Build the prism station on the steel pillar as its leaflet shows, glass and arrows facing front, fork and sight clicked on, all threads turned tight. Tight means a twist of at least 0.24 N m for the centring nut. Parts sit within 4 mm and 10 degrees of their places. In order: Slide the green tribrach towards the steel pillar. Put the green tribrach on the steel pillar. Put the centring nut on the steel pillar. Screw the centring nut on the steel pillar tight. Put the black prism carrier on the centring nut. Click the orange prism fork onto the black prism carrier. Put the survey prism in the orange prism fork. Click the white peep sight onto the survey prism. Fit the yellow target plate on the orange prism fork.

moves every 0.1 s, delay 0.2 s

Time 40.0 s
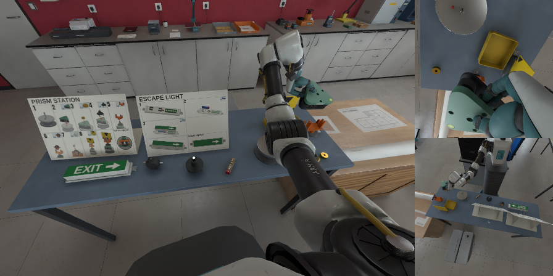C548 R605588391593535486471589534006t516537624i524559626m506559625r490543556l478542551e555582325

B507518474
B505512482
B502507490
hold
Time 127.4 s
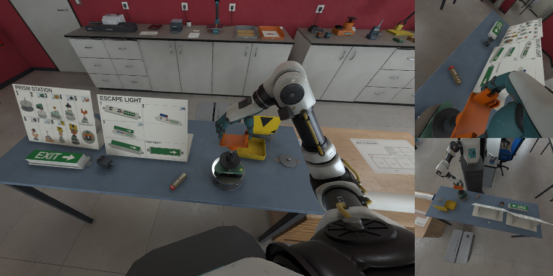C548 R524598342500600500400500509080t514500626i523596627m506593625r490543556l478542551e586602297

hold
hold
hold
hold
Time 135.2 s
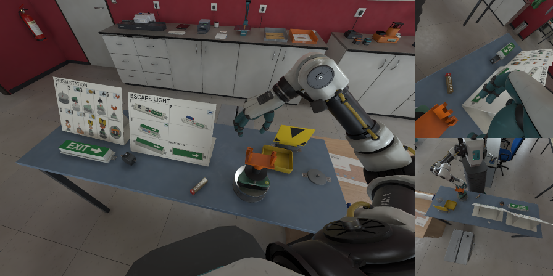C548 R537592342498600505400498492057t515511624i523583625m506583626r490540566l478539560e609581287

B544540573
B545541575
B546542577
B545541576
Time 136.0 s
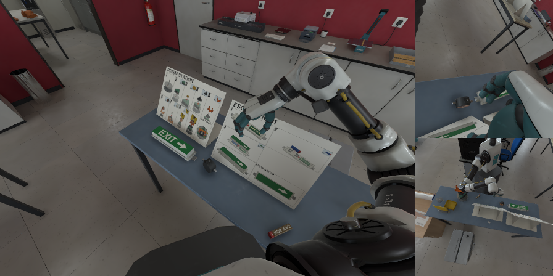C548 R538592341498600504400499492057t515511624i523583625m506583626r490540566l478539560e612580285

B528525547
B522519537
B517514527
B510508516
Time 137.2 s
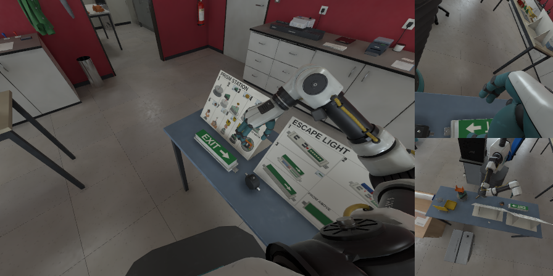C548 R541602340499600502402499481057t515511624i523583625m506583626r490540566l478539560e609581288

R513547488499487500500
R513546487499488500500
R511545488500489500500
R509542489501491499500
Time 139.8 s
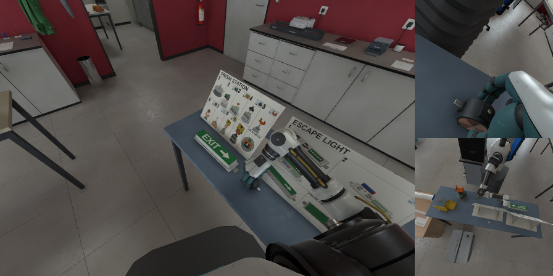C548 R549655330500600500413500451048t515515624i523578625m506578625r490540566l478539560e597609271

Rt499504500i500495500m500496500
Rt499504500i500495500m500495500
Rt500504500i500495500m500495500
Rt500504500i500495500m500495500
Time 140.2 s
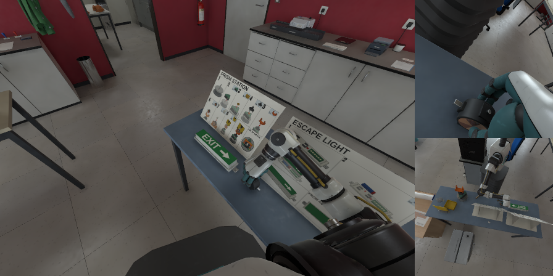C548 R549655330500600501413500451037t515520624i523572625m506572625r490540566l478539560e597609271

Rt501506499i500497499m500497499
Rt502522494i499490497m500491496r500500497l500500498
Rt504535487i498484494m500485493l501500497
Rt504539484i498481494m499482492r500500497
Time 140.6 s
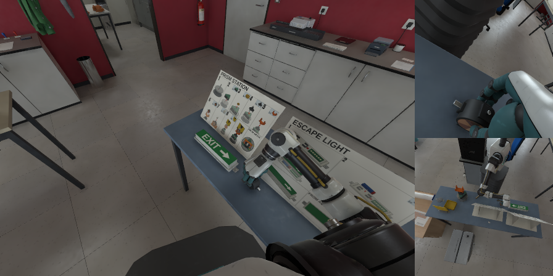C548 R549655330500600501413500451031t515522624i524568625m506568625r490540566l478539560e597609271

Rt504539484i497480493m499481492r500500497l501501497
Rr500500497
R499497500r500500497l500500498
R499488500r500500497l500500498
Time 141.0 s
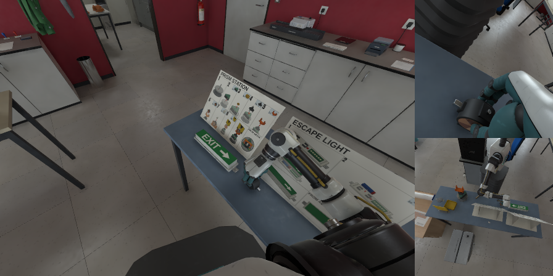C548 R549655330500600500413500451028t515525624i523567625m506567625r490540562l479540556e597609271

R499479500
R499474500r500501497l500501498
R499475500
R499482500
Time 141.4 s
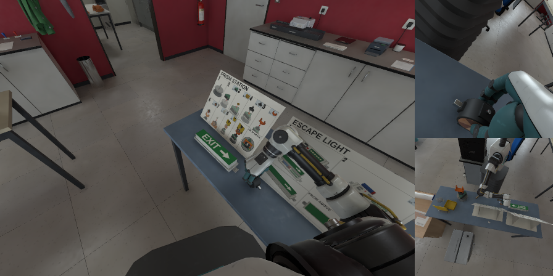C548 R549650330500600501413501451028t515525624i523568625m506567625r490540559l479540553e599607272

Rr499501499l500501499
hold
hold
Rr500502499
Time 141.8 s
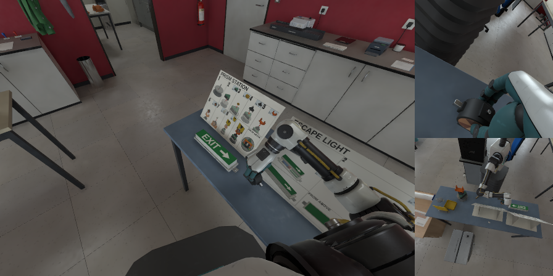C548 R549645330500600501413500451028t515525624i523568625m506567625r490542557l478542552e603601274

R499497500
R498488504500503500500
R498477511499506500500
R498470522499511500500
R499468530499516499500
R500467535499519499500
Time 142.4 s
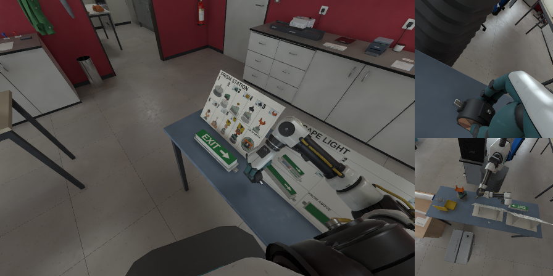C548 R549641332500600500411500455028t515525624i523568625m506567625r490543556l478542551e604599276

R502467537499519499500
R504468536499518500500
R505467535500518500500
R507465535500519500500
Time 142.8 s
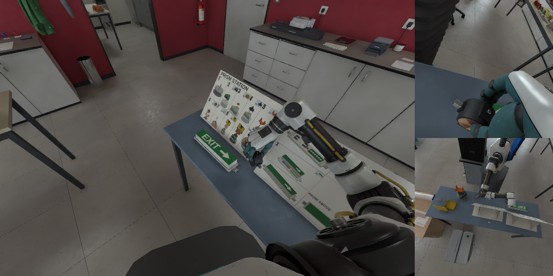C548 R550629345501600498403500477028t515525624i523567625m506567625r490543556l478542551e602596284

R508465533500519500500
R510464531501519500500
R512462530501519500500
R515460529501519500500
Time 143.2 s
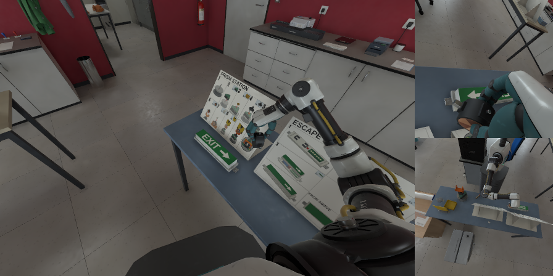C548 R553616359500600497400500503028t515525624i523567625m506567625r490543556l478542551e599594292

R516459527501518501500
R518458525501519501500
R519458522502519501500
R521457520502518501500
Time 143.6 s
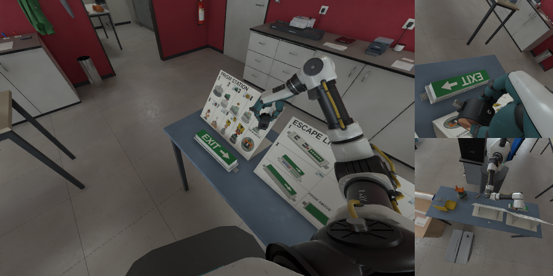C548 R559601371498600498404499528028t515525624i523567625m506567625r490543556l478542551e597588299

R522459516502517501500
R520465512502515501500
R515473508502511500500
R508484504501506500500
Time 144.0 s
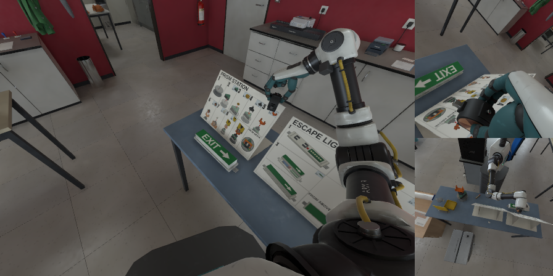C548 R567585380496600500414496551028t515525624i523567625m506567625r490543556l478542551e596582304

hold
hold
Rt503538484i499480494l500500499
R499497498
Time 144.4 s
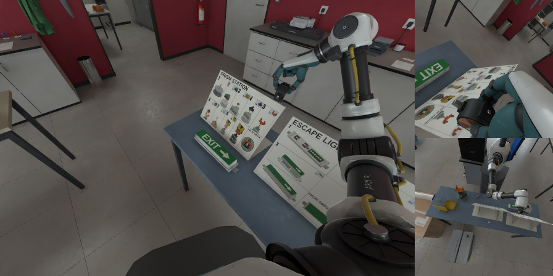C548 R572578383495600502420495560028t515525624i523567625m506567625r490543556l478542551e595579306

hold
hold
R499497497
hold
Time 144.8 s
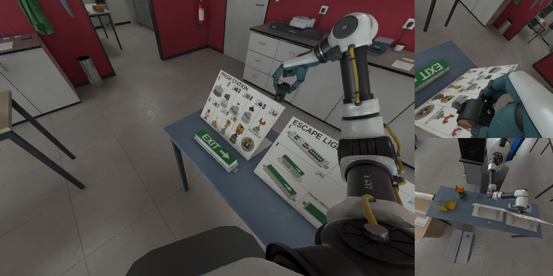C548 R572578383495600502420495560028t514525624i525567625m507568625r490543556l478542551e595579306

hold
R499497498
Rt506539484i497482494
hold
B500501498
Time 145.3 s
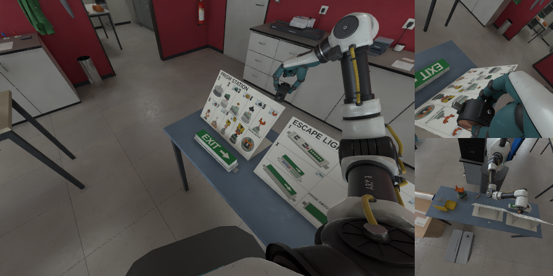C548 R572578382495600502420495560028t513525624i525567625m507568625r490543556l478542551e596578305

B500503492
B501505484
B502508476
B502512467
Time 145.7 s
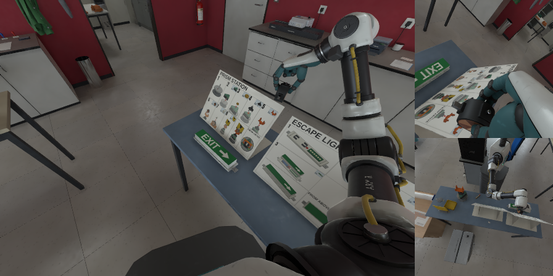C548 R572578382495600502420495560028t514525624i524567625m507568625r490543556l478542551e595578305

B502515459
B503517451
Rt507539483i497481493 B504519445
B505521439
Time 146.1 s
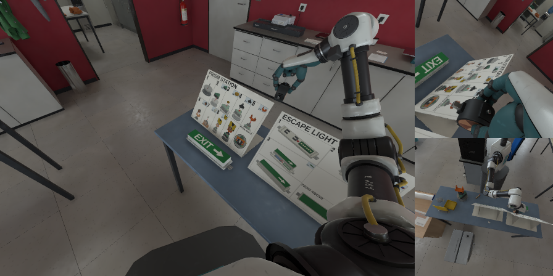C548 R571578382495600502420495560028t514525624i524567625m507568625r490543556l478542551e595578305

B505524432
B505525428
B505526425
B506527421
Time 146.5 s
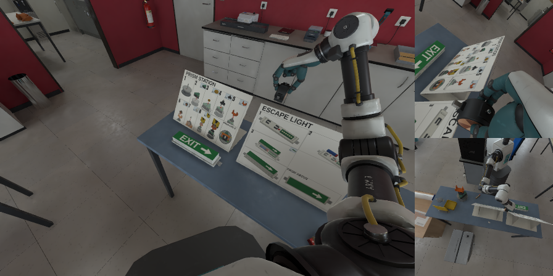C548 R571578382495600502420495560028t515525624i524567625m507567625r490543556l478542551e595578305

B506528419
B506528419
B506529418
B507528418
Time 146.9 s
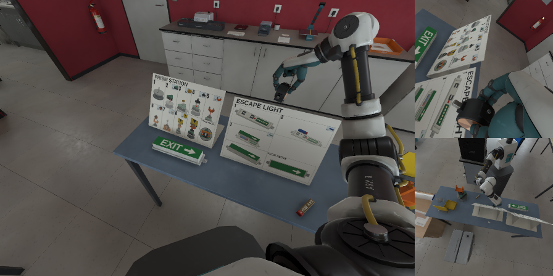C548 R572578382495600502420495560028t515525624i524567625m507567625r490543556l478542551e596578306

B506527421
B506526424
B505526426
B505524430
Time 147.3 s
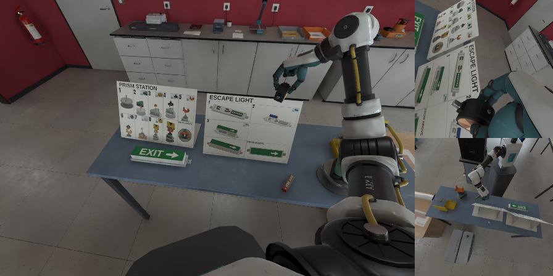C548 R572578382495600502420495560028t516525624i524567625m507567625r490543556l478542551e596578306

B505522435
B504521441
B503518449
B503516455
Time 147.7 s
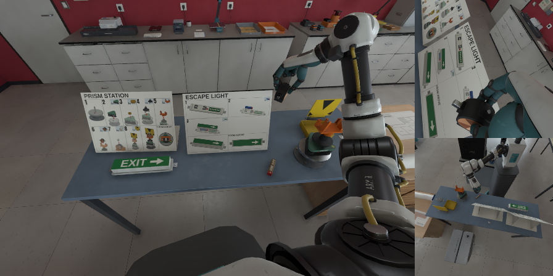C548 R572578382495600502420495560028t516525624i524567625m507567625r490543556l478542551e596578306

B503513462
B502510471
B501507479
B500504488
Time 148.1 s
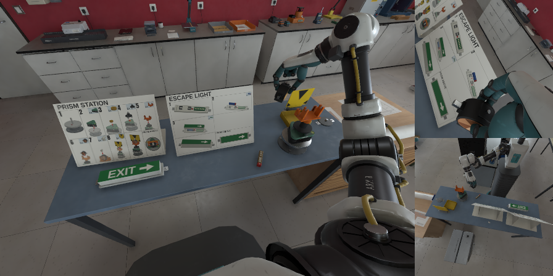C548 R572578383495600502420495560028t516525624i524567625m507567625r490543556l478542551e596578306

hold
hold
hold
hold
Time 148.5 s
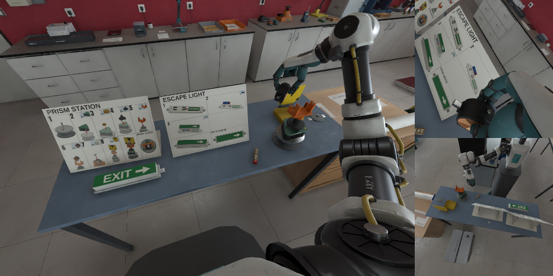C548 R572578382495600502420495560028t516525624i524567625m507567625r490543556l478542551e596578306

hold
hold
hold
hold
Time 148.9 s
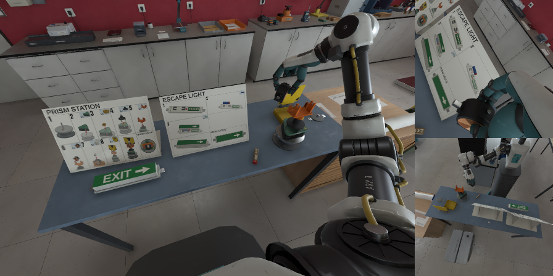C548 R572578382495600502420495560028t516525624i524567625m507567625r490543556l478542551e596578305

R509500504500504500500
R520502509499509499500
R532503514498514498500
R537504515498517498500
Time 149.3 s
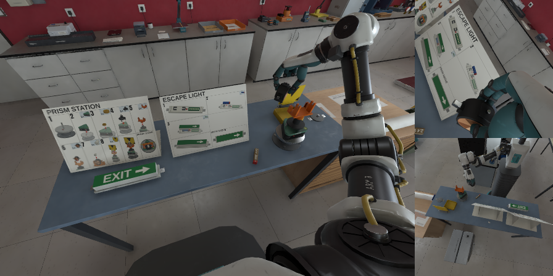C548 R573578383495600502421495561028t516525624i524567625m507567625r490543556l478542551e596578306

R539504515498518499500
R539504513499519499500
R538504511499519498500
R538503509499519498500
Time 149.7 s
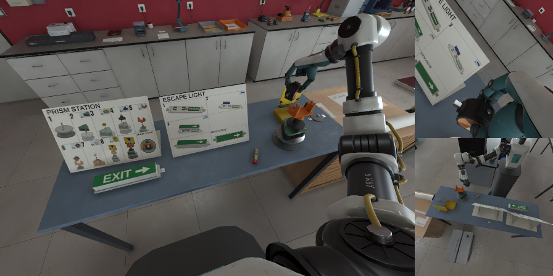C548 R587581389497600500436498577028t516525624i524567625m507567625r490543556l478542551e595577307

R537503508499518498500
R534505506500518498500
R525510504501514498500
R517514502501509499500
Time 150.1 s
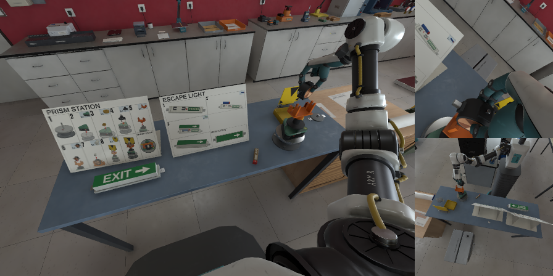C548 R603583394498600498458501591028t516525624i524567625m507567625r490543556l478542551e595574308

R507518500501504499500
R502521498
R499522498500501500500
R499518498
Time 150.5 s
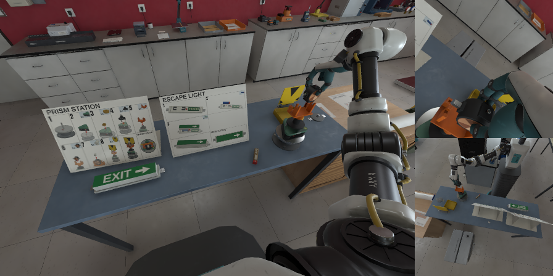C548 R611589396499600499471501596028t516525624i524567625m507567625r490543556l478542551e596576306

R499511498500500500500
hold
R498498498
hold
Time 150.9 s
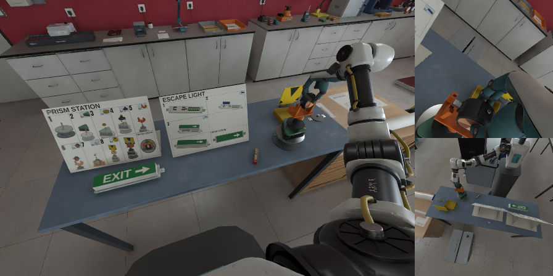C548 R611598396499600499471501596028t516525624i524567625m507567625r490543556l478542551e598579303

hold
hold
R499499498501501500500
R499501498
R500501498
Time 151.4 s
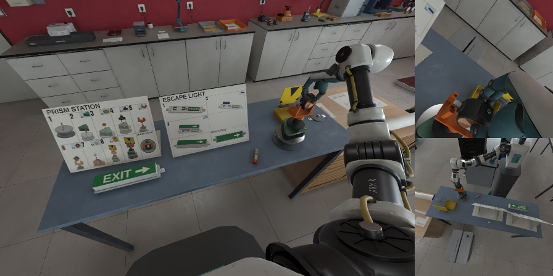C548 R611598396499600499471501596028t516525624i524567625m507567625r490543556l478542551e598579303

R500499498
R499499498
R497499498
R497499498
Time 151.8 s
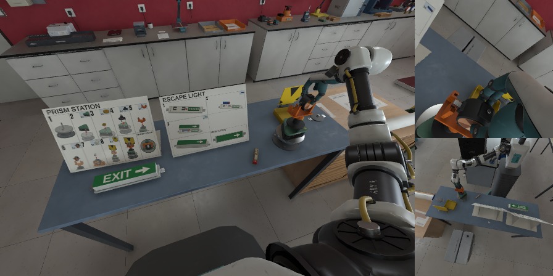C548 R611599396499600500472500596028t516525624i524567625m507567625r490543556l478542551e599580302

R499499499
R500499498
R500499496
R499499497500502500500
